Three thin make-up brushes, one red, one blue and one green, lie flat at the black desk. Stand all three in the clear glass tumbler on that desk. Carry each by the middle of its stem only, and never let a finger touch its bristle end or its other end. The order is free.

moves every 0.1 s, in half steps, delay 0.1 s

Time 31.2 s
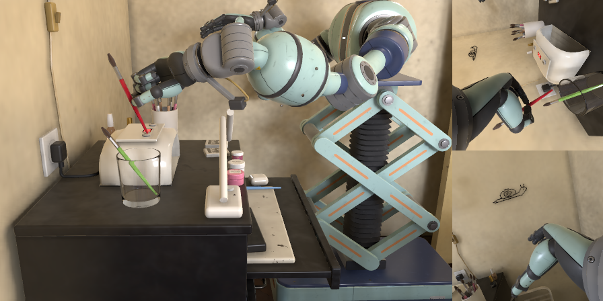C517 R494514607449552432414469540096t515488623i521606624m504606625r487607622e542564677 L456538441413542476527500404000t518463607i519444608m507456567r490458559e567534475

L508544497496498512500
L507552499497500510500
L506556501497500505500
L505550503
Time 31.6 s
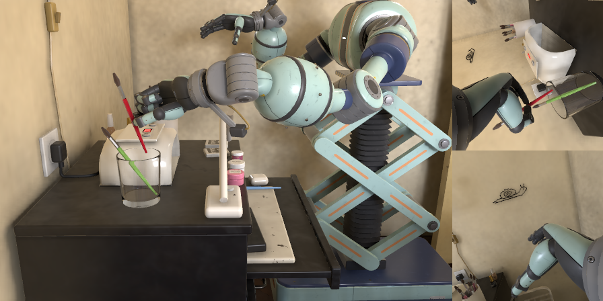C517 R494514607449552432414469540096t515488623i521606624m504606625r487607622e542564677 L457548441410536475527500404000t518463607i519444608m507456567r490458559e570541476

L505542503
L505532503
L505526503
L505516503
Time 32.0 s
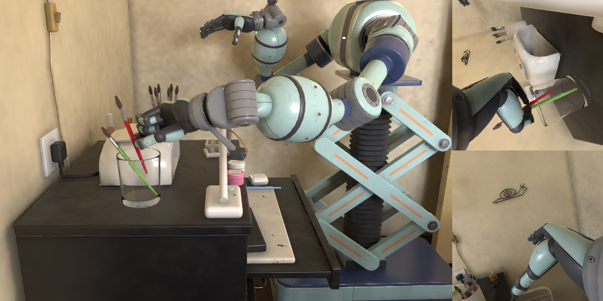C517 R494514607449552432414469540096t515488623i521606624m504606625r487607622e542564677 L457557441410536475527499404000t518463607i519444608m507456567r490458559e570544477

L506508505
L506504505
hold
hold
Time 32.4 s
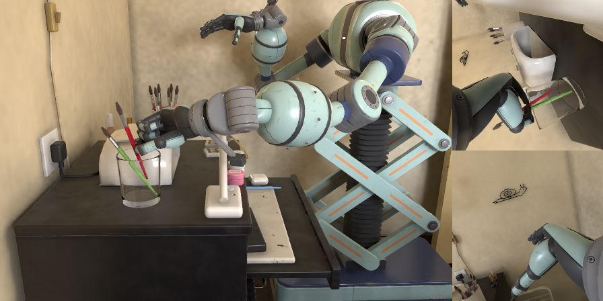C517 R494514607449552432414469540096t515488623i521606624m504606625r487607622e542564677 L457558441410536475527499404000t518463607i519444608m507456567r490458559e570545478

Lt499498498m500500501r500501501
Lt499499499i500501499r500500501
Lt501500500i500499500m500500499r500499500
Lt501501500m500500499r500499499
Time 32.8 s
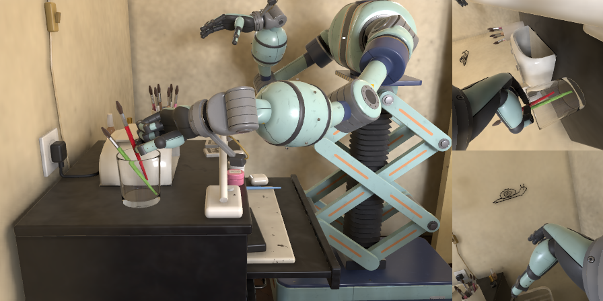C517 R494514607449552432414469540096t515488623i521606624m504606625r487607622e542564677 L457558441410536475527499404000t517463607i519444608m507457568r490458560e570545478

Li500499500
Lt500504500i500496500m500500502r500501503
Lt500507500i499492500r500501504
Lt500509500i499490500m499500506r500501505
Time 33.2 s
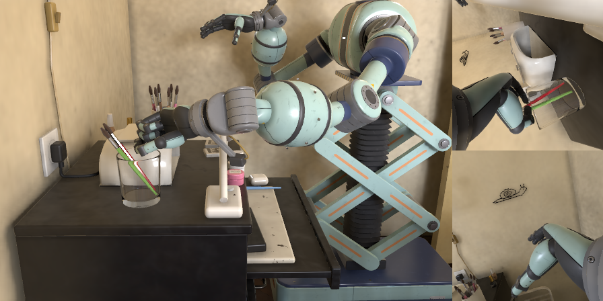C517 R494514607449552432414469540096t515488623i521606624m504606625r487607622e542564677 L457558441410536475527499404004t518467606i518440608m507457568r490459562e570545478

Lt500506500i499493500r500501504
Lm500500504
hold
L508496502
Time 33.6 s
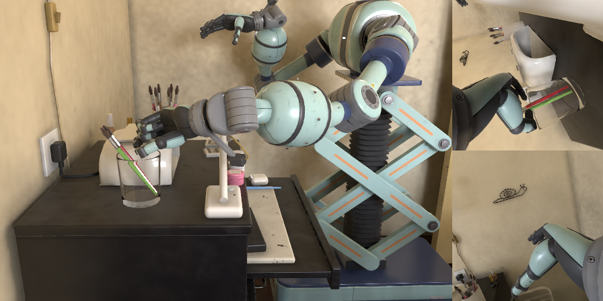C517 R494514607449552432414469540096t515488623i521606624m504606625r487607622e542564677 L457558441410536475527499404013t518473606i517433608m506457574r490460566e570545478

L513490504
L521478506
L530468506e519498489
L547462505501500498500
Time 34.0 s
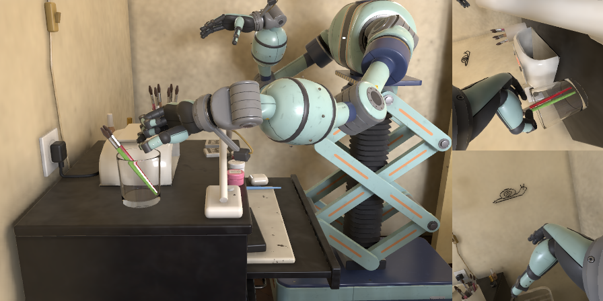C517 R494514607449552432414469540096t515488623i521606624m504606625r487607622e542564677 L460554442410536474527499404013t518473606i517433608m507457574r490460566e575546475

L564460505
L580460506502504496500
L593468506502506492500
L600478510503506490500e563500482
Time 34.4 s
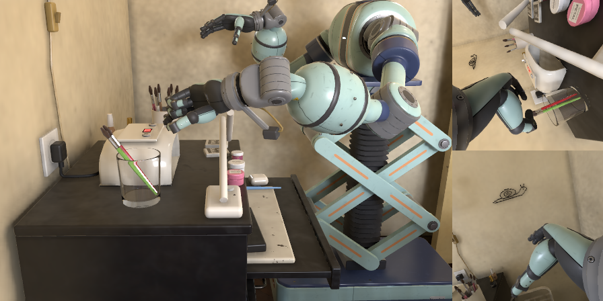C517 R494514607449552432414469540096t515488623i521606624m504606625r487607622e542564677 L476546443411540477525499403013t518473606i517433608m507457574r490460566e592545468

L604486516502508487500e557512493
L603496523503508486500
L599508530504508484500
L591518541504510487500
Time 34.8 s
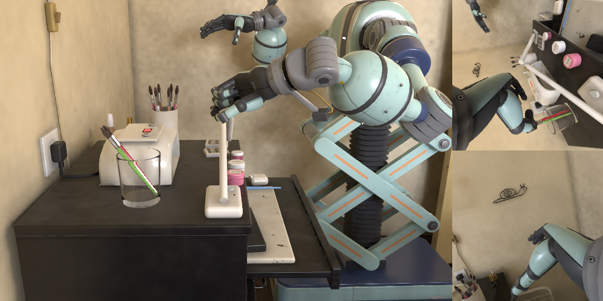C517 R494514607449552432414469540096t515488623i521606624m504606625r487607622e542564677 L498545447415550482520498402013t518473606i517433608m507457574r490460566e608549467

L586528552504510487500
L575538560504508484500
L567542567504508484500
L557546573503508486500e537530521
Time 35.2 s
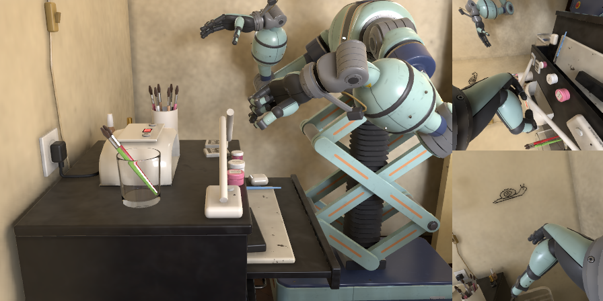C517 R494514607449552432414469540096t515488623i521606624m504606625r487607622e542564677 L515553460420559488514498401013t518473606i517433608m507457574r490460566e619559472

L551550577504508488500e536528522
L545552579504508488500
L540552581504508488500
L537550583503506490500
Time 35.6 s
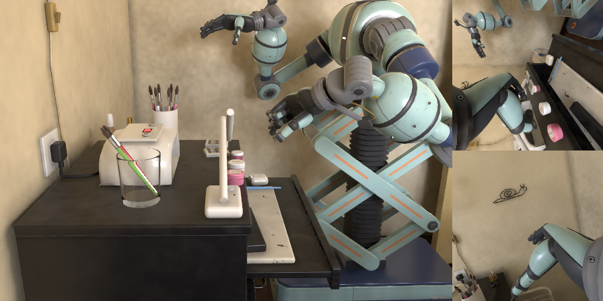C517 R494514607449552432414469540096t515488623i521606624m504606625r487607622e542564677 L525565478425566493508499400013t518473606i517433608m507457574r490460566e629567479

L534550584503506490500
L531548585503506490500
L530546587503506490500
L528544581502506492500
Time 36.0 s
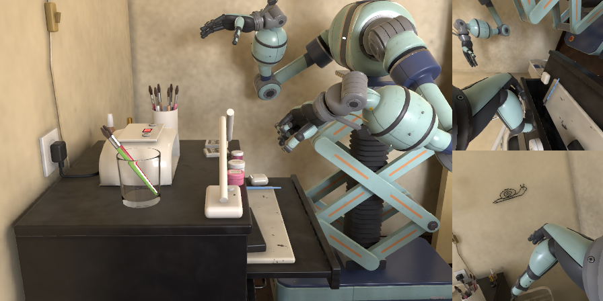C517 R494514607449552432414469540096t515488623i521606624m504606625r487607622e542564677 L532576497430571497504500400013t518473606i517433608m507457574r490460566e637573487

L525538571501504494500
L518528554502502496500
L513518536502502496500
L508508520
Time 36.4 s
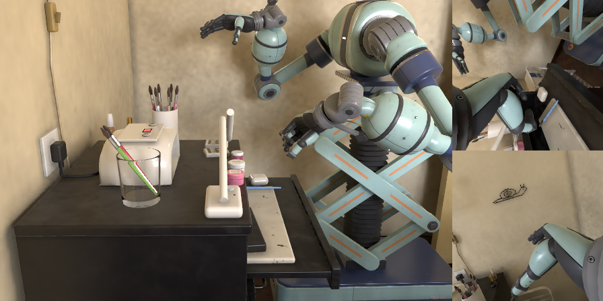C517 R494514607449552432414469540096t515488623i521606624m504606625r487607622e542564677 L536583510433574498502500400013t518473606i517433608m507457574r490460566e642575492

hold
hold
hold
hold
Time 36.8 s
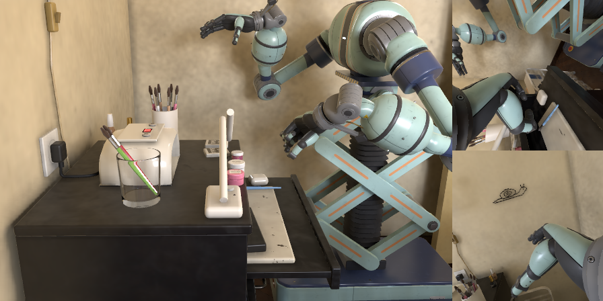C517 R494514607449552432414469540096t515488623i521606624m504606625r487607622e542564677 L536583511433574499502500400013t518473606i517433608m507457574r490460566e642576492

L494506499500502496500
L485514499499504488500
L474524498500506482500
L465532498501506476500
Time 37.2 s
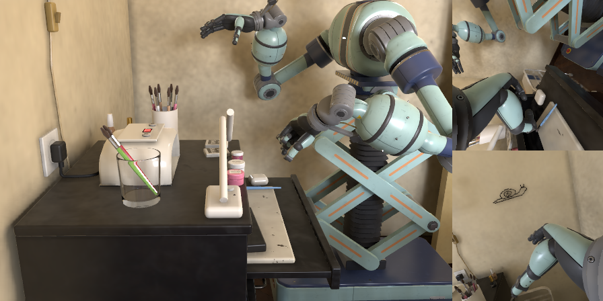C517 R494514607449552432414469540096t515488623i521606624m504606625r487607622e542564677 L533587511439579500499500400013t518473606i517433608m507457574r490460566e636573487

L458538499499508470500
L455542500498508468500
L456542498499508470500
L462540496500506473500
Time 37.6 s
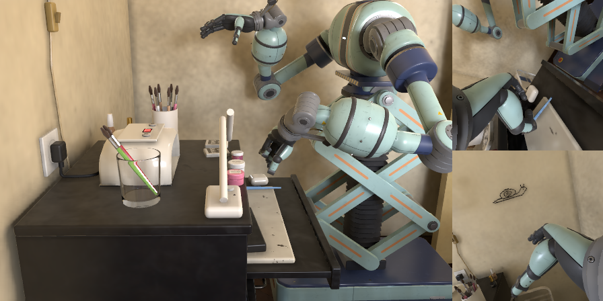C517 R494514607449552432414469540096t515488623i521606624m504606625r487607622e542564677 L524597511460591502493500400013t518473606i517433608m507457574r490460566e618567478

L470540498500504482500
L478540500500504491500
L486534502500502496500
L491526500
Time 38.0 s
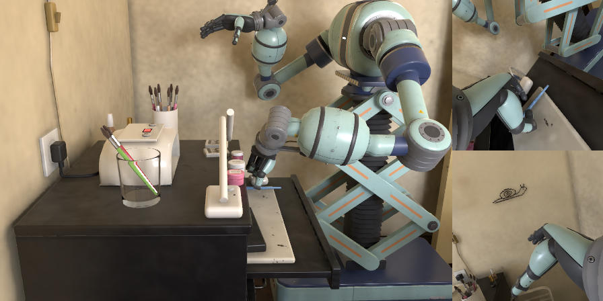C517 R494514607449552432414469540096t515488623i521606624m504606625r487607622e542564677 L518606510470595503490500400013t518473606i517433608m507457574r490460566e608567478

L497516501
L500508500
hold
hold
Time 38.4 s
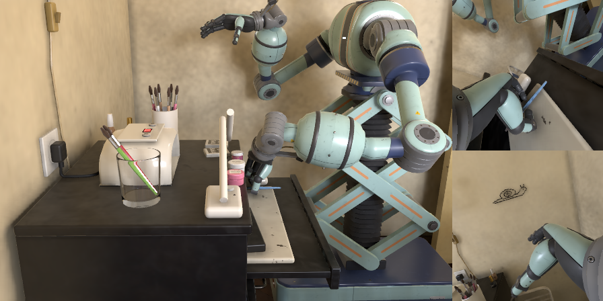C517 R494514607449552432414469540096t515488623i521606624m504606625r487607622e542564677 L517607510469595503490500400013t518473606i517433607m507457574r490460566e607568478

Lt500500501
Lt499500501i499500502
Lt500499501i500500502
Lt500495500i500504501
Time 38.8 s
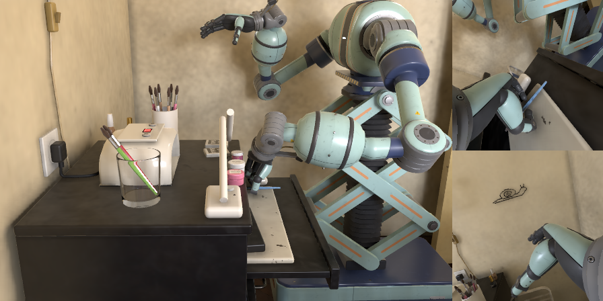C517 R494514607449552432414469540096t515488623i521606624m504606625r487607622e542564677 L517607510469595503491500400013t517473606i517433607m507457574r490460566e607568478

hold
Li500504501
Li500504501
Lt500499500i500504501
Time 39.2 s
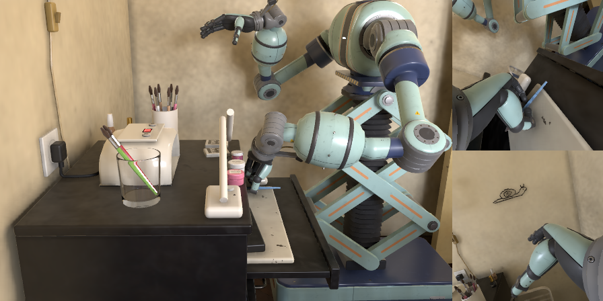C517 R494514607449552432414469540096t515488623i521606624m504606625r487607622e542564677 L517607510469595503491500400006t517468606i518437607m507457574r490460566e607568478

Lt500498500i500504501
Lt500497500i500504501
hold
Lt500497500i500504501
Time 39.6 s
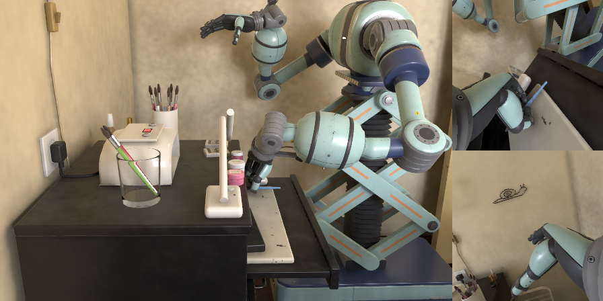C517 R494514607449552432414469540096t515488623i521606624m504606625r487607622e542564677 L517607510469595503491500400001t517465606i518441607m507457574r490460566e607568478

hold
Lt500498500i500504501
Lt500498500
Lt501501499i500500501
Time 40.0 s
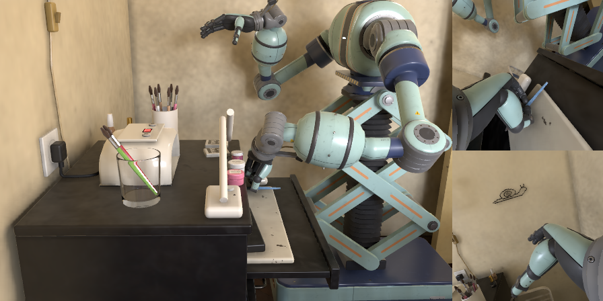C517 R494514607449552432414469540096t515488623i521606624m504606625r487607622e542564677 L517607511469595503491500400000t517464606i519444607m507457574r490460566e607568478

Lt501498498i500502499m500500498r500500498
Lt501497498i501503498m500500497r500500497
Lm500500497r500500497
L505504498m500500497r500500497
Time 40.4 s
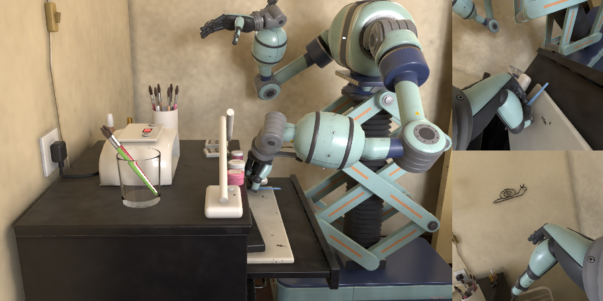C517 R494514607449552432414469540096t515488623i521606624m504606625r487607622e542564677 L517607510469595503491500400000t518464605i519444606m507457571r490460563e607568478

L505500498i500503500m500500497r500500497
L505494498m500500497r500500497
L510486498m500500497r500499497
L520480501m500500497r500499497
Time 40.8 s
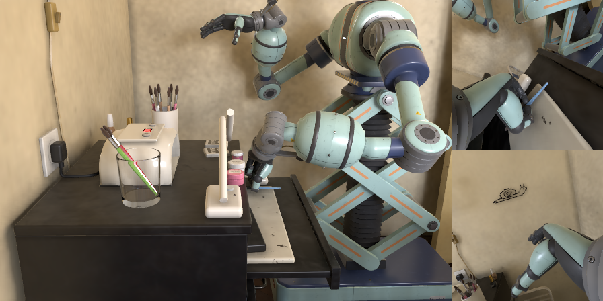C517 R494514607449552432414469540096t515488623i521606624m504606625r487607622e542564677 L518606510470595503491500400000t518464606i519444607m507457567r490459559e608567478

L530478502t500498500i500502500
L545478500m500499499r500499500
L556480499m500499501r500500502
L564478497499500502500m500500502
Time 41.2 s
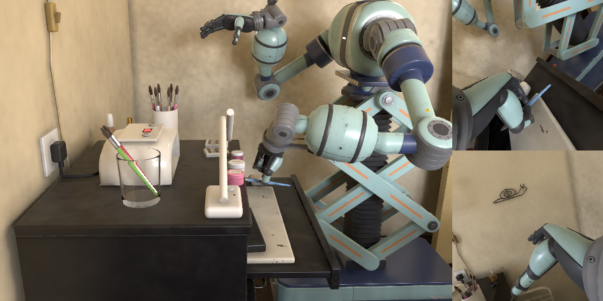C517 R494514607449552432414469540096t515488623i521606624m504606625r487607622e542564677 L527602510469595503491500400000t518464606i519444608m507456566r490458558e617565476

L565474490t500497499i501503499
L559466476499496506500
L550454463499494511500
L537442449499494515500t500497498i500504497
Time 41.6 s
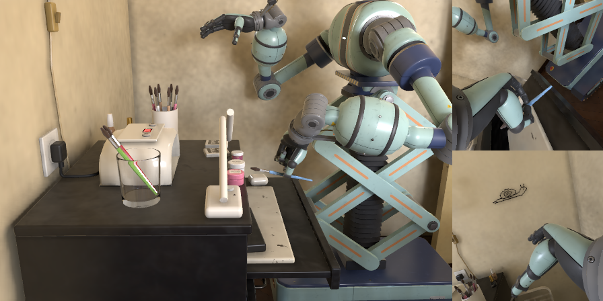C517 R494514607449552432414469540096t515488623i521606624m504606625r487607622e542564677 L539594505464593501493499400000t518463606i519444608m507456567r490459559e631563477

L525434437498492517500t500496498m500500499r500500499
L510430431498490517500m500499498r500499499
L497428429498490517500t500495497i501505497r500499498
L488428431496492516500m500499498r500499498
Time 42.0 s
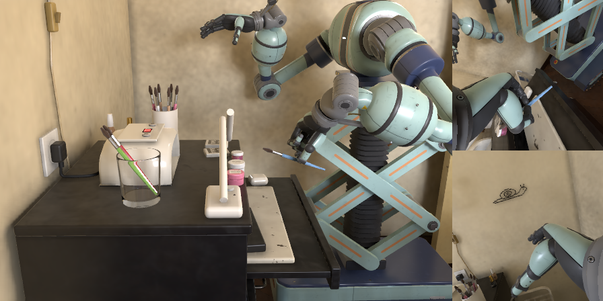C517 R494514607449552432414469540096t515488623i521606624m504606625r487607622e542564677 L541579490452588497501497400000t518464606i519445608m507455565r490458558e636563479

L478428433496492516500m500500498r500499498
L469430433498492517500t500496498i501504498
L463434435498492517500t500497499i500503499r500500501
L455436437496492516500i500502499m500500502r500501502
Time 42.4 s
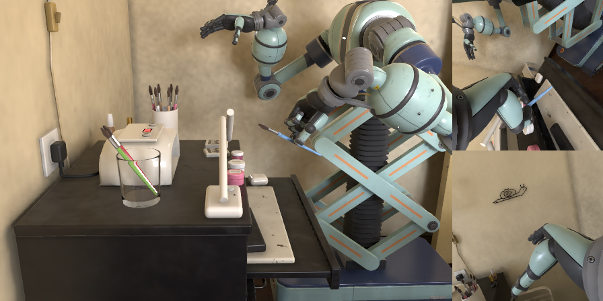C517 R494514607449552432414469540096t515488623i521606624m504606625r487607622e542564677 L533563474442581493507496400000t518464606i519445608m507455564r490457557e629559474

L450440439496490516500m500500503r500501503
L445442441498492517500t500498499r500501502
L441446444498492517500
L436450445496492516500t500497499i501504498
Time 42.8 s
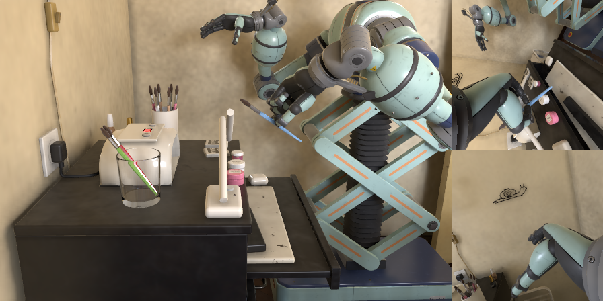C517 R494514607449552432414469540096t515488623i521606624m504606625r487607622e542564677 L520550461433573488514496401000t517464606i519444608m507456566r490458559e619551468

L432452448496492516500t500497498e454430470
L428456452496492516500t500496498i501504497m500500499r500500499e455422473
L429462460499492515500i501505497m500500498r500499498e455422478
L451476473498494513500t501495498
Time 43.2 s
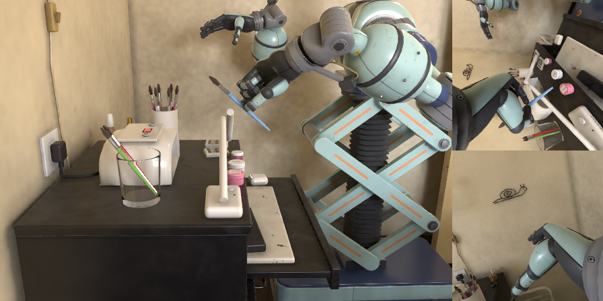C517 R494514607449552432414469540096t515488623i521606624m504606625r487607622e542564677 L503540450426565483520497402000t517464606i519445608m507455565r490458558e610536463

L476490486498496508500m500500498r500499498
L485494495t500496498i500504498
L486492497500498504500t500498498i500503498m499500500e489448490
L486492497499498506500t500498499m500500502r500501502e491448491
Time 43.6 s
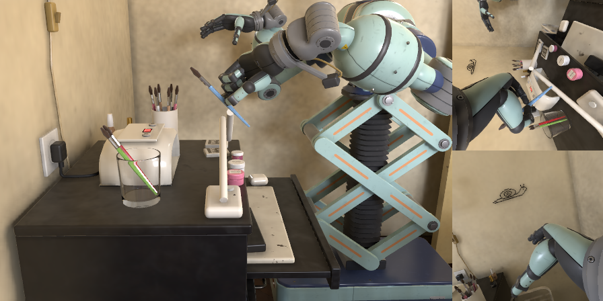C517 R494514607449552432414469540096t515488623i521606624m504606625r487607622e542564677 L497538447424562481522497403000t518464606i519445608m507455564r490457557e608530461

L488494496m500500503e485458495
L489494495500500504500r500501503e477470497
L490494493e476472499
L489496490498496504500e476476499
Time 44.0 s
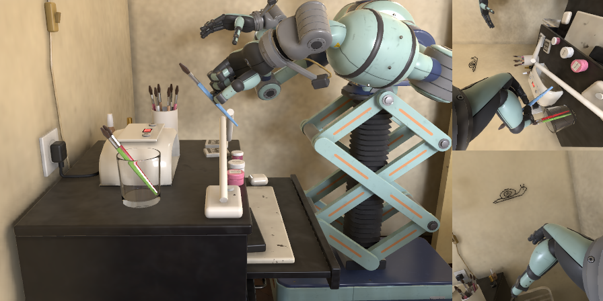C517 R494514607449552432414469540096t515488623i521606624m504606625r487607622e542564677 L491537444422560480523498403000t518464607i519445608m507456566r490458560e605524461

L486498488497494505500i500502499m500501501e469504504
L478498491499496506500e445540512
L472498493501496507500e433556518
L470500494499496506500e428548520
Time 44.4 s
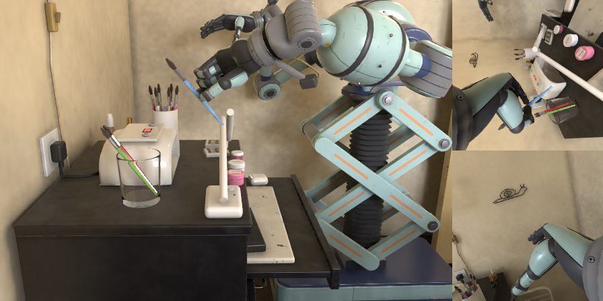C517 R494514607449552432414469540096t515488623i521606624m504606625r487607622e542564677 L484535441420556477527498404000t518464607i519445608m507457567r490458560e598526462

L455500487498496508500e409544530
L429500480498494513500
L415504482500492513500
L421506487498492513500
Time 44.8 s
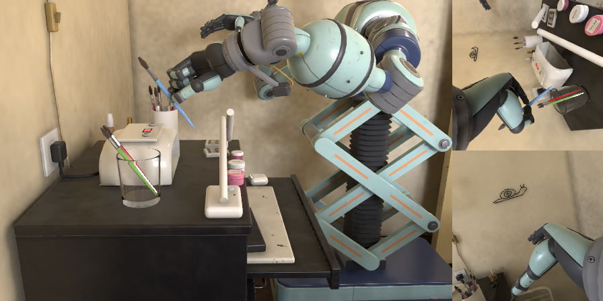C517 R494514607449552432414469540096t515488623i521606624m504606625r487607622e542564677 L469535436417550473530499405000t518464607i519445608m507457567r490458560e579532468

L441506493497494510500t500496498i501503498
L463506497498496508500i501504498m500499499r500500499
L484504501t500495498m500499498r500500498
L496504503t500497499i500503499
